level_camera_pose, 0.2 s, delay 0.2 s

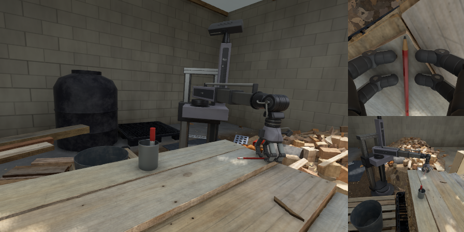R 415 299 703, 0 100 0, 9 0 -100, 22, tips 18 -19 130, 18 19 130, -18 19 130, -18 -19 129. Camera 974, 1 18 98, 100 -5 0
R604575426500600500509500400022t500500500i500500500m500500500r500500500

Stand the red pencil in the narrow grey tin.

R604575426500600500509500400011t500506501i500493501m500493501r500507501
